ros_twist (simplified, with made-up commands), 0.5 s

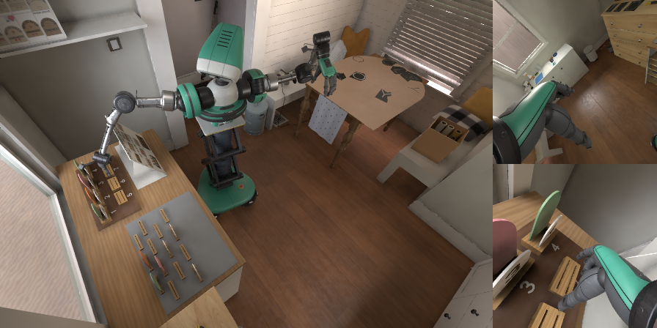R -42 -754 62, 2 -1 -100, -98 -19 -1, 68, tips 16 -10 124, 15 103 124, 6 44 74, -10 40 66, -21 39 60. L 342 392 592, 0 0 -100, -100 0 0, 96, tips 15 12 123, 21 -106 124, 4 -106 125, -13 -107 122, -28 -104 102. Base. Camera 1076 -440 1268, -52 32 -79, 45 89 6

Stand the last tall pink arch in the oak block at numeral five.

right_twist: {linear: {x: 0.174, y: 0.022, z: 0.087}, angular: {x: -0.14, y: -0.03, z: 0.07}}
right_gripper: {position: 0.061}
right_thumb: {thumb_x: 0.000, thumb_y: 0.013, thumb_z: 0.003}
right_index: {index_x: 0.001, index_y: -0.014, index_z: 0.003}
right_middle: {middle_x: 0.000, middle_y: 0.000, middle_z: 0.000}
right_ring: {ring_x: 0.000, ring_y: 0.000, ring_z: 0.000}
right_little: {little_x: 0.000, little_y: 0.000, little_z: 0.000}
left_twist: {linear: {x: 0.000, y: 0.000, z: 0.000}, angular: {x: 0.00, y: 0.00, z: 0.00}}
left_gripper: {position: 0.096}
left_thumb: {thumb_x: 0.000, thumb_y: 0.000, thumb_z: 0.000}
left_index: {index_x: 0.000, index_y: 0.000, index_z: 0.000}
left_middle: {middle_x: 0.000, middle_y: 0.000, middle_z: 0.000}
left_ring: {ring_x: 0.000, ring_y: 0.000, ring_z: 0.000}
left_little: {little_x: 0.000, little_y: 0.000, little_z: 0.000}
cmd_vel: {linear: {x: 0.000, y: 0.000}, angular: {z: 0.000}}
